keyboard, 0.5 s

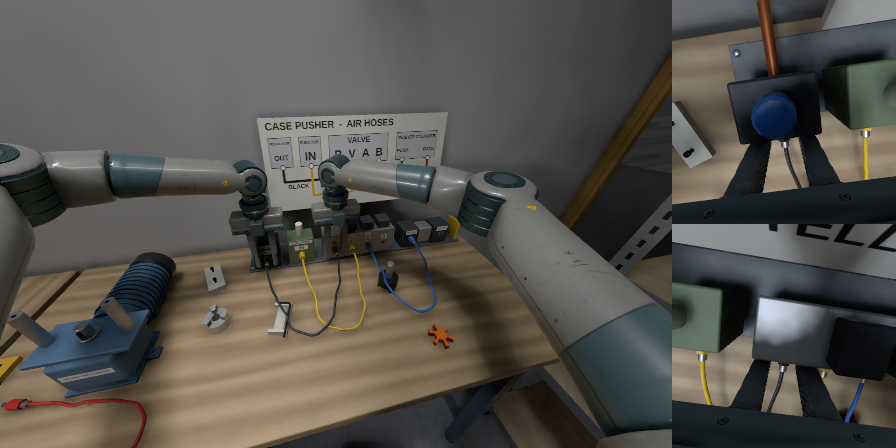R 0 457 539, 0 100 0, 97 0 22, 33. L -204 458 493, 0 100 -1, 98 0 22, 36. Base. Camera 1362, 0 55 83, 100 0 0

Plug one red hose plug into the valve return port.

R> a1 r32 w2 z3 L> r32 w1 B -1 0 0.0
